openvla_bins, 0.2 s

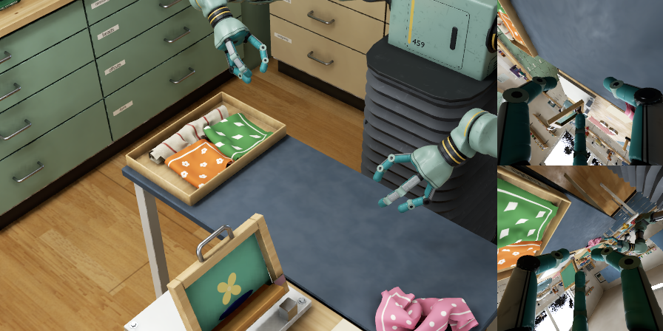R 9 -233 1990, 48 86 -16, 47 -41 -78, 39, tips 0 -27 147, 24 14 147, -24 14 147. L 301 63 1701, -71 56 43, 71 56 43, 79, tips 0 48 147, 42 -24 147, -41 -23 147. Base. Camera 1324, -5 -75 -66

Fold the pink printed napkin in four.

133 131 123 123 132 125 70 128 128 128 128 128 128 128 128 128 137 146 114 129 116 123 146 128 130 128 129 127 128 126 126 128 128 128 128
